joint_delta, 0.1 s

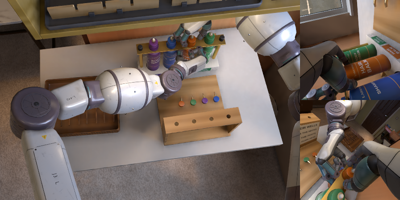R joints 99 32 -67 62 108 -88 -75, 834 -157 223, 0 0 -100, -23 97 0, 45, tips 21 25 154, 30 90 155, 6 91 154. L joints 113 21 -117 97 -12 -33 36, 827 -155 164, 92 -6 -38, 7 100 0, 27, tips 22 -25 153, 22 -90 155, 9 -55 78. Torso joints 481. Base. Camera 263 77 1195, 33 -4 -94, -13 -99 0

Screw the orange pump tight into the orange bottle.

R500500500500500500500497t500503500i500498500m500499500 L500500500500501500500485t503463489i506538488m500500500 B500500500
